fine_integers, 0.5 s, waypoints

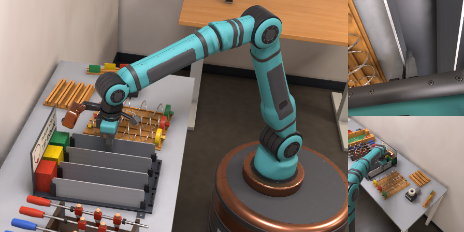R 587 558 846, 0 0 -100, -19 98 0, 3. Base. Camera 51 1907 2013, 20 -79 -58, -95 -30 9
58714,55839,84601,-3048,31248,46,271,0,0,0

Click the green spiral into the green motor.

58778,55883,84476,-3053,31272,49,1972,-1,-24,-1
